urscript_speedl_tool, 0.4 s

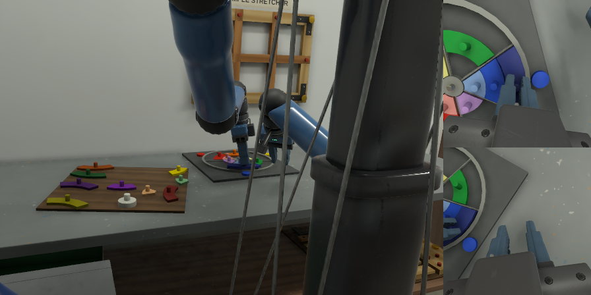R 193 327 1135, 23 83 51, 91 0 -41, 28. L 91 360 1214, 21 98 -2, -10 0 -99, 10. Base. Camera 409, 1 26 97, 100 -4 0

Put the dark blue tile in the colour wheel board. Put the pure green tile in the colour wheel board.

speedl(in_tool([0.000, 0.000, 0.000, 0.00, 0.00, 0.00]), a=5) # right
rq_move(180) # right
speedl(in_tool([-0.006, -0.001, 0.019, 0.00, 0.00, 0.00]), a=5) # left
rq_move(254) # left
set_base([0.000, 0.000, 0.000])
